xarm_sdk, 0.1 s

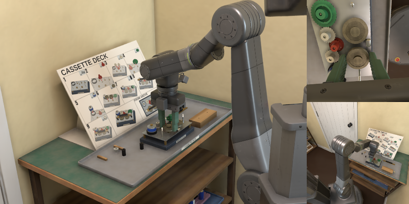R 427 221 865, 1 0 -100, -66 -75 0, 41. Base. Camera -882 353 1531, 91 -6 -40, -8 -100 -4
arm.set_servo_cartesian([426.5, 220.8, 865.5, -179.9, -0.4, -41.5])
arm.set_gripper_position(316)
base.move(0.0, 0.0, 0.0)

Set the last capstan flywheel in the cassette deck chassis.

arm.set_servo_cartesian([426.0, 221.4, 861.3, -179.9, -0.4, -41.5])
arm.set_gripper_position(270)
base.move(-0.2, 0.0, 0.0)
